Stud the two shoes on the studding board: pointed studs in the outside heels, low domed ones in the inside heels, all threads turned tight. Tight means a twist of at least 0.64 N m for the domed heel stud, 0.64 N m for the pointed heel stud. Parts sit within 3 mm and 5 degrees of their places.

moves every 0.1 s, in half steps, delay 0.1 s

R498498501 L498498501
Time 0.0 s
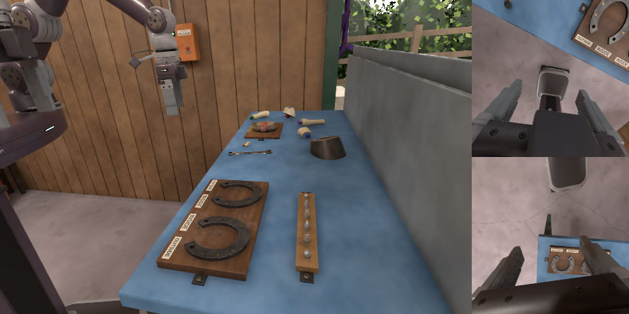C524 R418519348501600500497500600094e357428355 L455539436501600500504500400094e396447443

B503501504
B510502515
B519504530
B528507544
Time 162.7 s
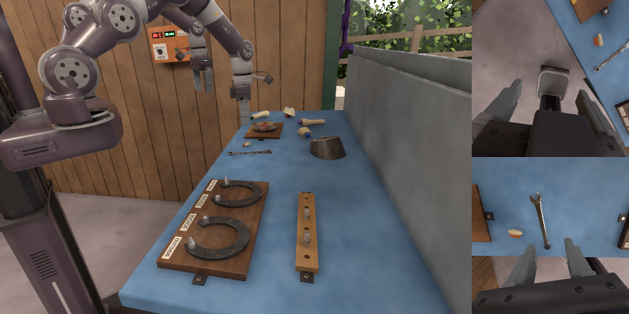C524 R507562471501600500496500400048e463462437 L465539518500600500553500415094e410447495

hold
R497498497
hold
hold
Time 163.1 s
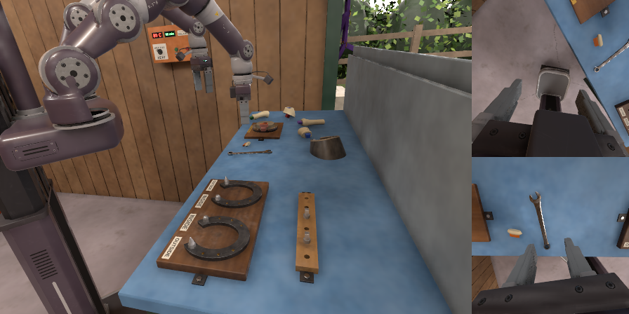C524 R507562471500600500496500400048e463462436 L465539519500600500553500415094e410447495

hold
hold
hold
hold
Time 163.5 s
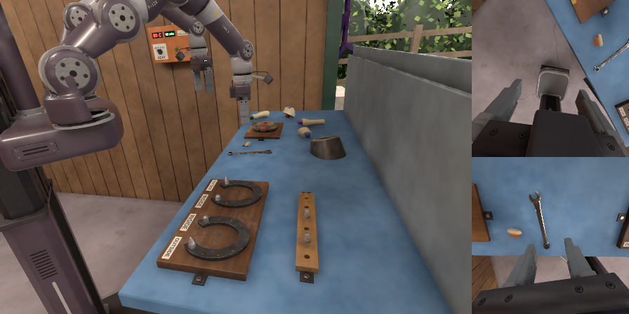C524 R507562471500600500496500400048e463462436 L465539519500600500553500415094e410447495

R498498500
hold
hold
hold
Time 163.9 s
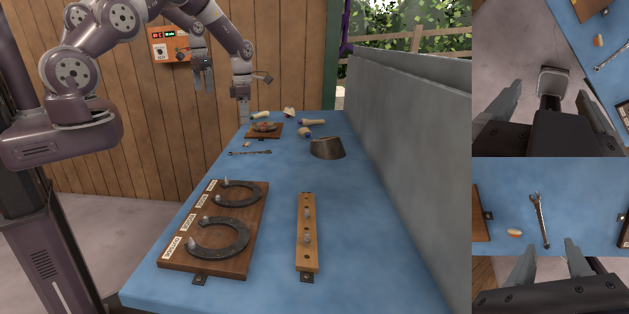C524 R507562471500600500496500400048e463462436 L465539519500600500553500415094e410447495

done
